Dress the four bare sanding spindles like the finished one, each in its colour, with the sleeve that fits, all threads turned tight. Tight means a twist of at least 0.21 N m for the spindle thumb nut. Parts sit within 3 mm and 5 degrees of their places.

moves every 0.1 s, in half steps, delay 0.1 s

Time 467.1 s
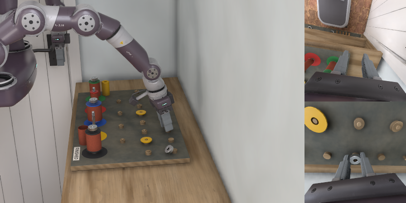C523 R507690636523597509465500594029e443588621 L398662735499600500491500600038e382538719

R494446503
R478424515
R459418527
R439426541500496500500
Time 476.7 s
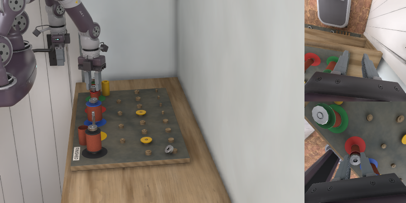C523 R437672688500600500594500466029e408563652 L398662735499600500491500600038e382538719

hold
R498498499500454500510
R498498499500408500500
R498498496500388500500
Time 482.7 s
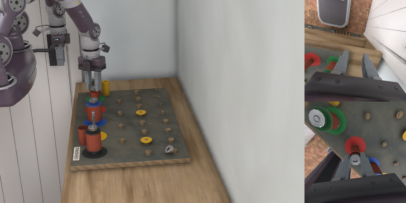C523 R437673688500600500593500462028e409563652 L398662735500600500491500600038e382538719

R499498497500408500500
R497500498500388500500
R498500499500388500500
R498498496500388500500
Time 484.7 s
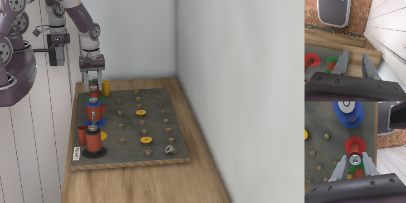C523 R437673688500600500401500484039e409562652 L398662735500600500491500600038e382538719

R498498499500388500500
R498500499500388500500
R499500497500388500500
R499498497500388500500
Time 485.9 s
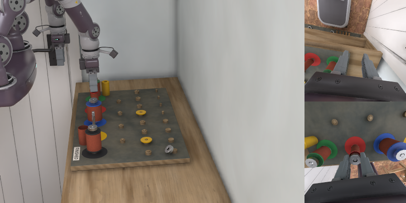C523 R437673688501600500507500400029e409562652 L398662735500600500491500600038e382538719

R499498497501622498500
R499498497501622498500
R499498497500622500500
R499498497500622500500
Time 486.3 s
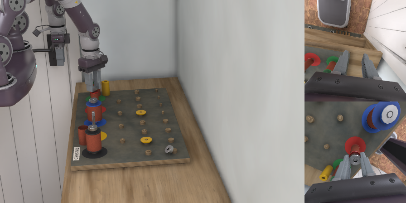C523 R437673688501600500427501431029e409562652 L398662735500600500491500600038e382538719

R499498497501622498500
R498498496501620498500
R498498496501622498500
R498498496500622500500
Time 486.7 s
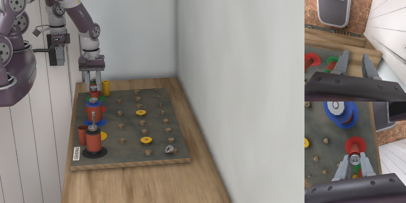C523 R437673688501600500401500512029e409563652 L398662735500600500491500600038e382538719

R498498496500622500500
R498498496500622500500
R498498496500624500500
R498498496500620500500
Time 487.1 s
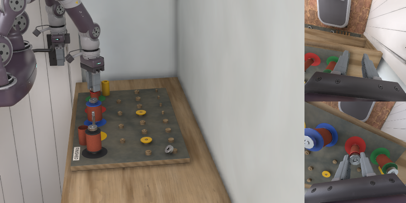C523 R437673688500600500437500578029e409563652 L398662735499600500491500600038e382538719

R497498498500620500500
R497498498501622498500
R497498498501624498500
R497498498500622500500
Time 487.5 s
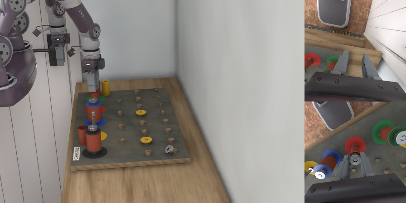C523 R437673688500600500531499595029e409563652 L398662735499600500491500600038e382538719

R497498498500620500500
R497498498500620500500
R498498499501622498500
R498498499501622498500
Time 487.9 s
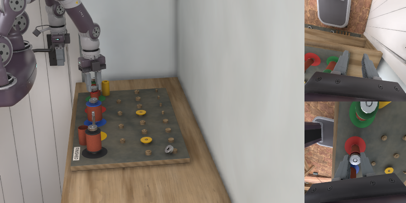C523 R437673688500600500593500537029e409563652 L398662735499600500491500600038e382538719

R498498499501614498500
R498498499501572498500
R498498499501528498500
hold
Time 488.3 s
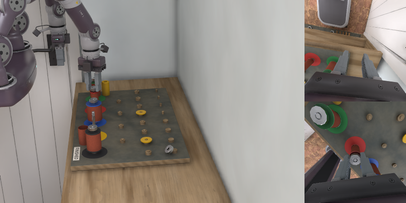C523 R437673688500600500594500465029e409563652 L398662735500600500491500600038e382538719

hold
R498498499500454500510
R498498499500408500500
R498498499500386500500
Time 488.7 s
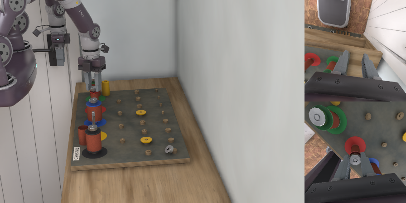C523 R437673688500600500596500472039e409563652 L398662735499600500491500600038e382538719

R499498497500388500500
R499498497500386500500
R499498497500388500500
R498500496500386500500
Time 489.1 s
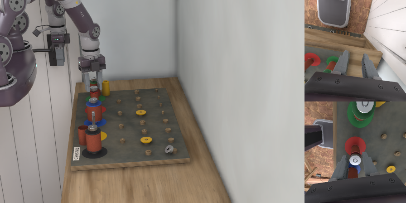C523 R437673688500600500586500551039e409563653 L398662735500600500491500600038e382538719

R498500496500386500500
R498498499500386500500
R498498499500386500500
R499498497500388500500
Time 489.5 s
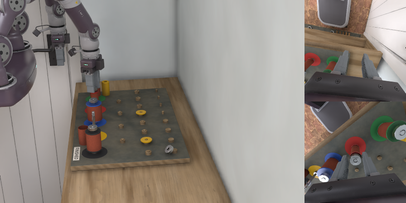C523 R437673688501600500521500598039e409563652 L398662735500600500491500600038e382538719

R499498497499386502500
R499498497499386502500
R498500499500386500500
R498498499500386500500
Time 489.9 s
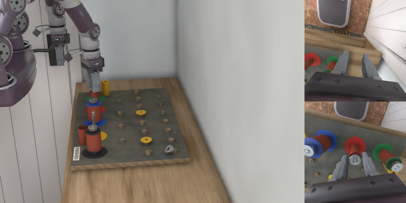C523 R437673688500600500443500582039e409563652 L398662735500600500491500600038e382538719

R498498499500386500500
R499498497500386500500
R499500497500388500500
R499498497500388500500
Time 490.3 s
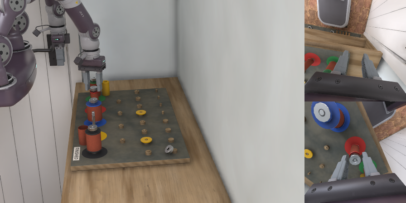C523 R437673688500600500401500515039e409563652 L398662735500600500491500600038e382538719

R498498499500386500500
R498498499500388500500
R498498496500386500500
R498498496500386500500
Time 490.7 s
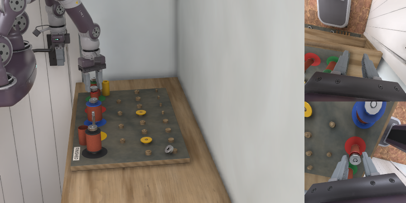C523 R437673688500600500421500439039e409563653 L398662735500600500491500600038e382538719

R499498497500388500500
R498498499500388500500
R498498499500388500500
R499498497500386500500
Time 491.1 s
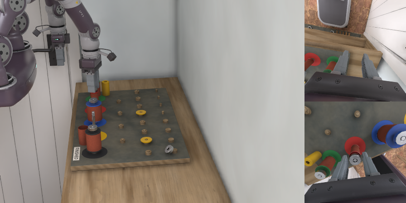C523 R437673688500600500491500400039e409563653 L398662735500600500491500600038e382538719

R499500497500402500481
R499500497500480500500
R498498499501566498500
R498498499501612498500
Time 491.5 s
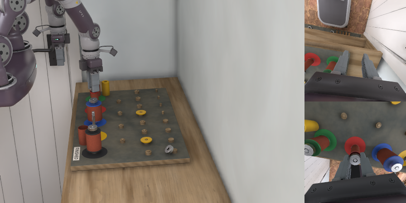C523 R437673688500600500545500411029e409563653 L398662735500600500491500600038e382538719

R498498499501622498500
R498498499502622501500
R498498499502624501500
R498498499500622500500
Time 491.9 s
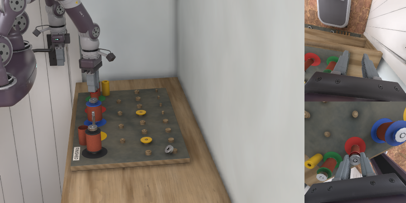C523 R437673688501600500464500407028e409563653 L398662735500600500491500600038e382538719

R499498497501622498500
R499498497501622498500
R497498498501622498500
R497498498500622500500
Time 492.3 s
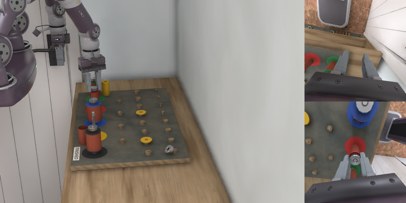C523 R437673688501600500405501469028e409563653 L398662735500600500491500600038e382538719

R497498498500624500500
R497498498501622498500
R497498498501622498500
R497498498501622498500
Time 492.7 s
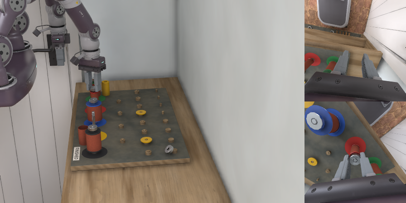C523 R437673688501600500415500553028e409563653 L398662735499600500491500600038e382538719

R497498498502622501500
R497498498502622501500
R497498498500622500500
R497498498501622498500
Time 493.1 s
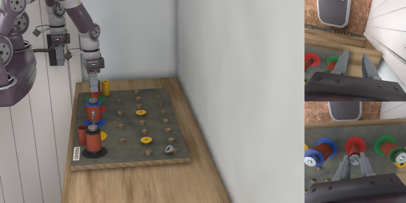C523 R437673688500600500487500599028e409563653 L398662735499600500491500600038e382538719

R497498498501624498500
R497498498502622501500
R497498498502622501500
R498498499501620498500
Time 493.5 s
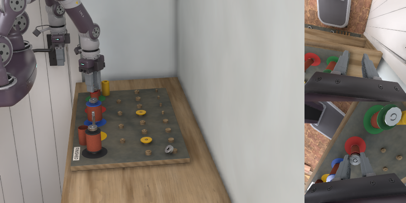C523 R437673688500600500568500573028e409563653 L398662735499600500491500600038e382538719

R498498499501622498500
R498498499501622498500
R498498499501614498500
R498498499501574498500
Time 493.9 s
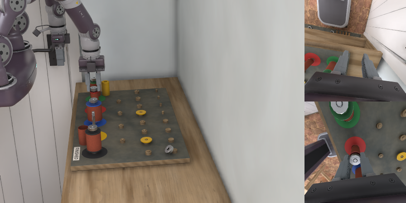C523 R437673688500600500600500495028e409563653 L398662735500600500491500600038e382538719

R498498499501528498500
hold
hold
R498498499500452500511
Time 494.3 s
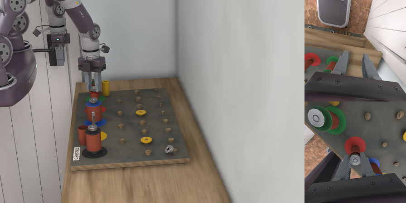C523 R437673688500600500593500463028e409563653 L398662735499600500491500600038e382538719

R498498499500402500500
R497498498500380500500
R498498496500378500500
R499498497500378500500
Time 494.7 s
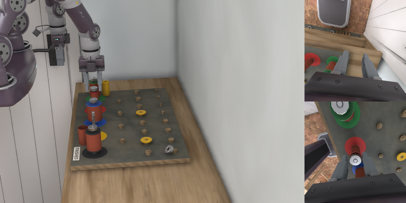C523 R437673688500600500599500517039e409563653 L398662735500600500491500600038e382538719

R499500497500378500500
R499500497500378500500
R499498497500376500500
R499498497500380500500
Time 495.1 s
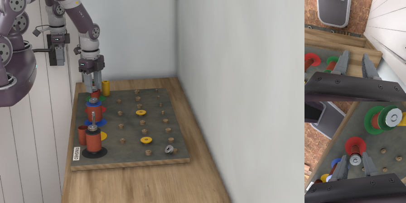C523 R437673688501600500549499587039e409563653 L398662735500600500491500600038e382538719

R499498497499380502500
R498498496499378502500
R498498499500376500500
R498498499500378500500
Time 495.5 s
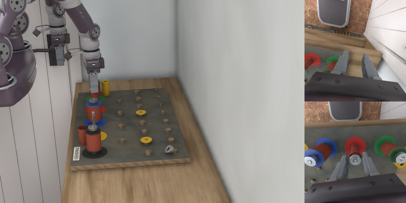C523 R437673688500600500465500594039e409563653 L398662735500600500491500600038e382538719

R498500499500378500500
R499500497500378500500
R499498497500378500500
R499498497500378500500
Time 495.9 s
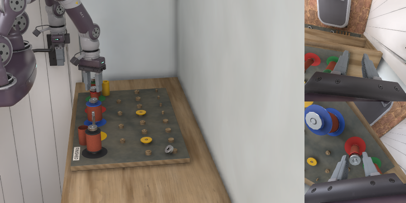C523 R437673688500600500406500533039e409563653 L398662735500600500491500600038e382538719

R498498499500378500500
R498498499500378500500
R498498499500378500500
R498498496500378500500
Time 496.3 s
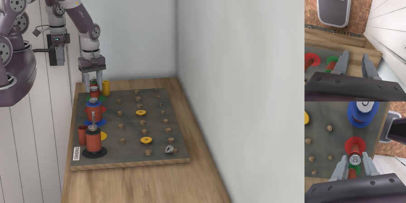C523 R437673688500600500414500448039e409563653 L398662735500600500491500600038e382538719

R498498496500378500500
R499498497500378500500
R499498497500378500500
R498498499500378500500
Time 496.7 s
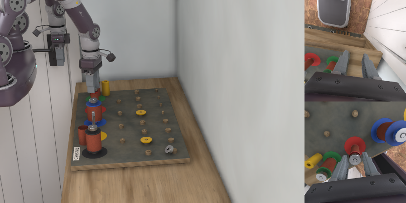C523 R437673688500600500475500403039e409563653 L398662735500600500491500600038e382538719

R498498499500392500480
R499500497500472500500
R499500497501558498500
R498500499501604498500
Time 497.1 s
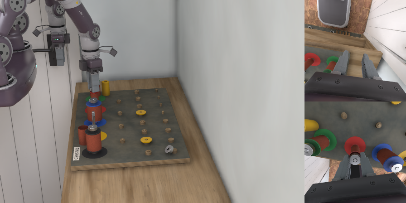C523 R437673688500600500550500413029e409563653 L398662735500600500491500600038e382538719

R498500499501610498500
R499500497502612501500
R499500497502612501500
R499500497501614498500
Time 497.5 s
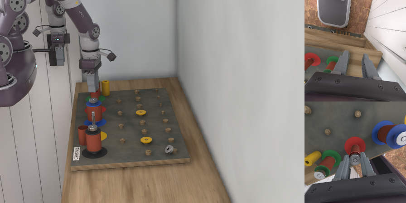C523 R437673688500600500472500404029e409563653 L398662735500600500491500600038e382538719

R499500497501614498500
R499500497500612500500
R499500497500612500500
R498500496500612500500
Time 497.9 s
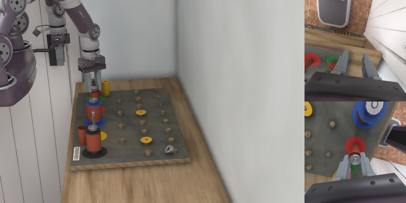C523 R437673688500600500411501454029e409563653 L398662735500600500491500600038e382538719

R498500496500612500500
R498498496500614500500
R498498496501612498500
R498498496501612498500
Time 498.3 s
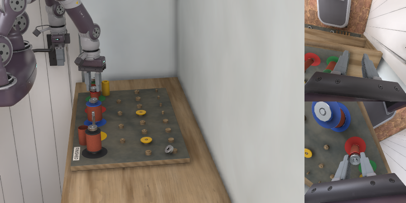C523 R437673688500600500406500533029e409563653 L398662735499600500491500600038e382538719

R498498496500608500500
R498498496500584500500
R497498498500562500500
R497498498500550500500
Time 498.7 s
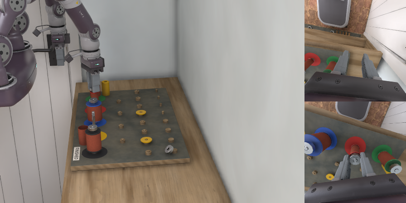C523 R437673688500600500452500587029e409563653 L398662735499600500491500600038e382538719

R498498499500546500500
R501498498500534500500
R501498498500522500500
R499498497501518498500
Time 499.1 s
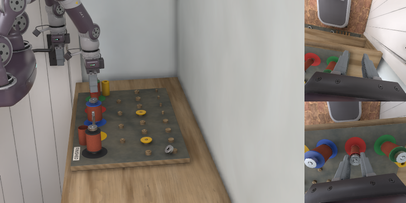C523 R437673688500600500481500598029e409563653 L398662735500600500491500600038e382538719

R499498497500496500500
hold
hold
hold
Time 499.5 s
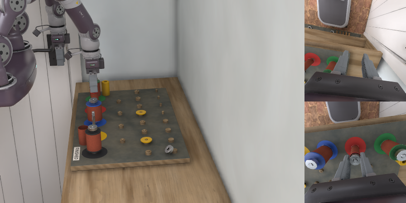C523 R437673688500600500483500598029e409563653 L398662735500600500491500600038e382538719

hold
R498498499500508500500
R497498498501516498500
R498498499501514498500
hold
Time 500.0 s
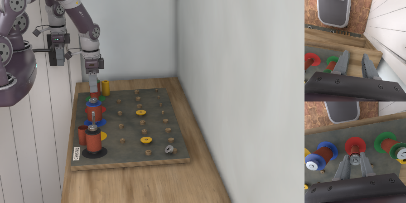C523 R437673688501600500488500599029e409563653 L398662735499600500491500600038e382538719

hold
R498498499500504500511
hold
hold
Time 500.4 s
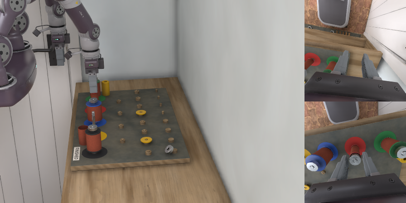C523 R437673688500600500490500599039e409563653 L398662735500600500491500600038e382538719

R498498496
R500494496
R503474495
R513458494500500500514
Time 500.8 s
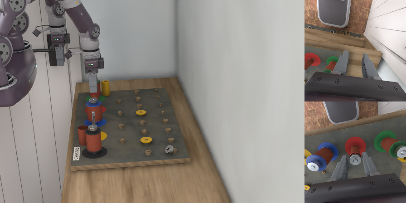C523 R437673688500600500490500600039e409563653 L398662735500600500491500600038e382538719

R546464481
R583480469
R604494464
R607500463
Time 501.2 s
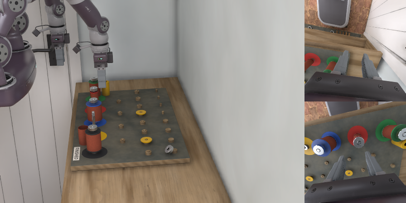C523 R449666684500600500490500600053e412560649 L398662735500600500491500600038e382538719

R606508465
R602516464
R594536467501500498500
R584556470
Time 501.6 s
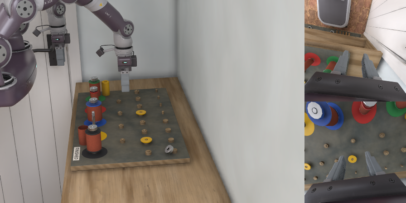C523 R469668677500600500490500600053e425568645 L398662735500600500491500600038e382538719

R559570479
R536576486
R516560493
R504540498
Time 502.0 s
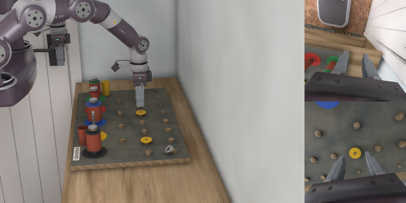C523 R482682673499600500490500600053e434583644 L398662735500600500491500600038e382538719

R498520499
hold
hold
hold
R499510497
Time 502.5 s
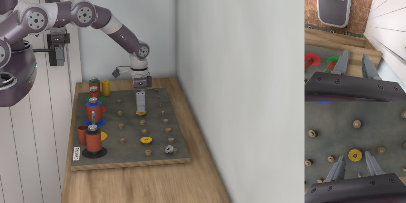C523 R483687673500600500490500600053e435588644 L398662735500600500491500600038e382538719

R498520499
R498522499
R498516499
R499508497
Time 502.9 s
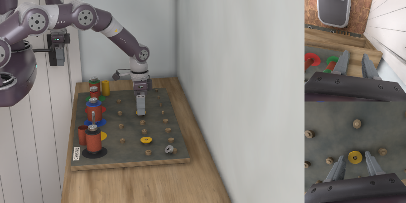C523 R483691673500600500490500600053e436590644 L398662735499600500491500600038e382538719

R499504497
hold
hold
R498498499500500500479
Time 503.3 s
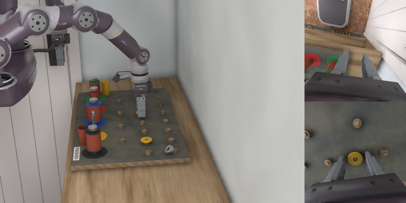C523 R483692673500600500490500600053e436592644 L398662735500600500491500600038e382538719

hold
hold
hold
R497494498
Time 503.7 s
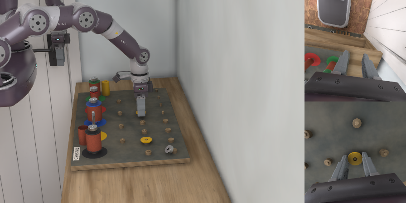C523 R483692673500600500490500600038e436592645 L398662735499600500491500600038e382538719

R498474496500498500500
R494448494500496500500
R484426484500492500500
R471414469500490500500
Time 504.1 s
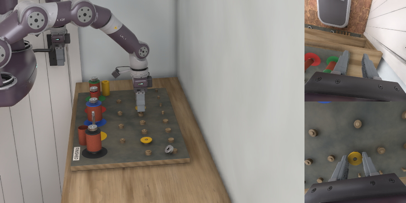C523 R482686672501600500488500599038e435587644 L398662735499600500491500600038e382538719

R456420452499488502500
R443436439499490502500
R435458430499490502500
R430472422499488502500
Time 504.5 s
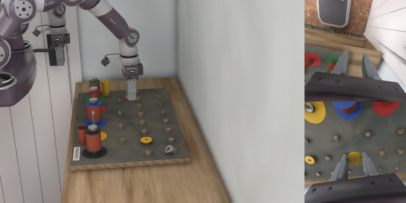C523 R473671662501600501481499598038e429569638 L398662735499600500491500600038e382538719

R428488421499488502500
R426494420499488502500
R425498419499488502500
R425498422499490502500
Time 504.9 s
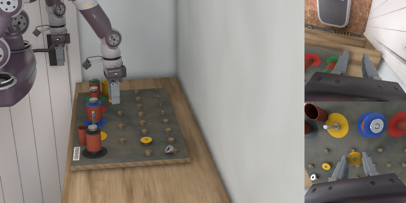C523 R459668647501600501472499596038e421557629 L398662735499600500491500600038e382538719

R431500427499490502500
R443500439499492502500
R457500454497494501500
R470500471497496501500
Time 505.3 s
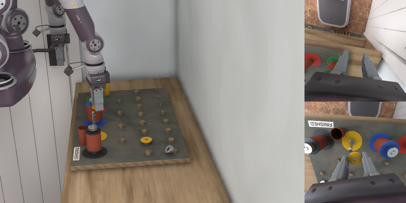C523 R446669633501600501466499594038e414551621 L398662735499600500491500600038e382538719

R485498486
hold
hold
hold
hold
